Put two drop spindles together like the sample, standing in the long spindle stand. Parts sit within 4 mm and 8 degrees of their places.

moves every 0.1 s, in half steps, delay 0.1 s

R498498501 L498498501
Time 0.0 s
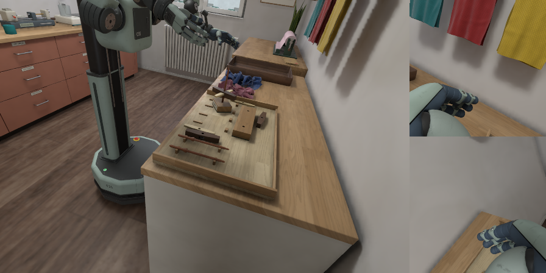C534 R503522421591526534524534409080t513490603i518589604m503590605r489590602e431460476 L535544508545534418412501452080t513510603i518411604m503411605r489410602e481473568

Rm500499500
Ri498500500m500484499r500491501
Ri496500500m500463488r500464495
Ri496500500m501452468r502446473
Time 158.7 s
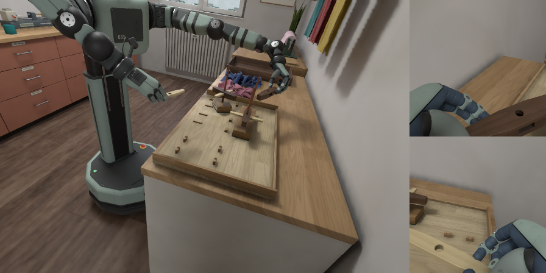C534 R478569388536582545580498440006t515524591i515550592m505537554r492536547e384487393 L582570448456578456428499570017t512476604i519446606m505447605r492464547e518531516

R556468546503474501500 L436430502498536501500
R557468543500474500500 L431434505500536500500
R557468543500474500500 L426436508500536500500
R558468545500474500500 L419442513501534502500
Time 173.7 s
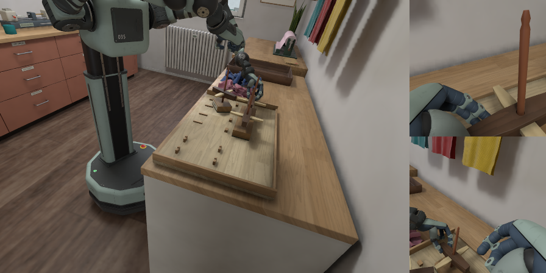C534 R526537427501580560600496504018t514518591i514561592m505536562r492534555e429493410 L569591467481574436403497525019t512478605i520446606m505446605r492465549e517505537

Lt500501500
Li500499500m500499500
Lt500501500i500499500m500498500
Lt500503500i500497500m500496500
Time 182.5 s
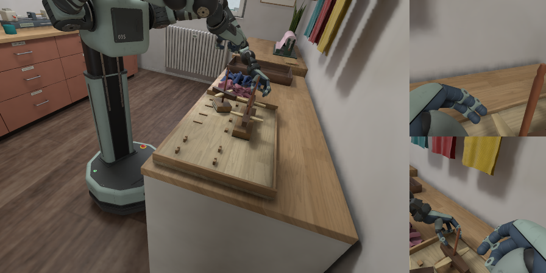C534 R526537427501580560600496504018t514518591i514561592m505536562r492534555e429493410 L573580463475562426405497530038t512486604i520436605m506435605r492466555e518508541

L498396501
L498398501
L497400499
L497416499
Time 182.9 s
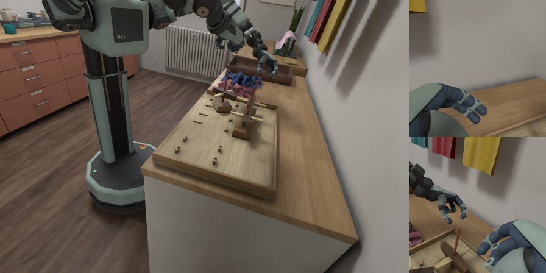C534 R525536427501580560600496504018t514518591i514561592m505536562r492534555e429493410 L574558463475562426405497530038t512486604i520436605m506435605r492466555e513495544

L497436499
L498466501
hold
L496498500
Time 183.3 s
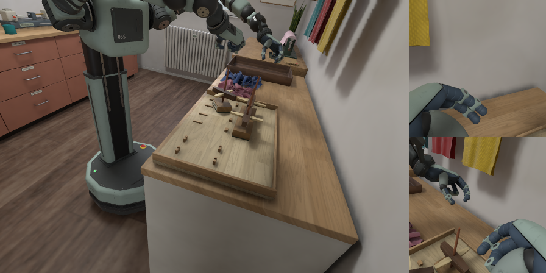C534 R526537427501580560600496504018t514518591i514561592m505536562r492534555e429493410 L574545463474562426405497530038t512486604i520436605m506435605r492466555e509489546

hold
hold
hold
hold
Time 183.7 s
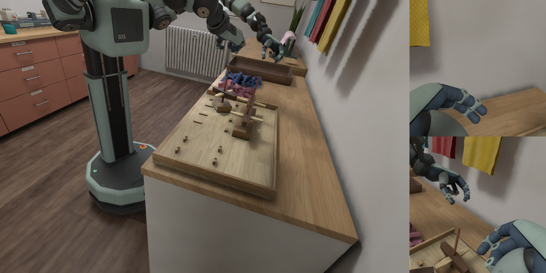C534 R526537427501580560600496504018t514518591i514561592m505536562r492534555e429493410 L574545463474562426405496530038t512486604i520436605m506435605r492466555e509489546

hold
hold
hold
hold
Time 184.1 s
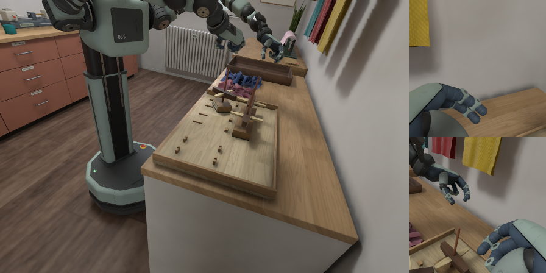C534 R526537427501580560600496504018t514518591i514561592m505536562r492534555e429493410 L574545463474562426405497530038t512486604i520436605m506435605r492466555e509489546

done
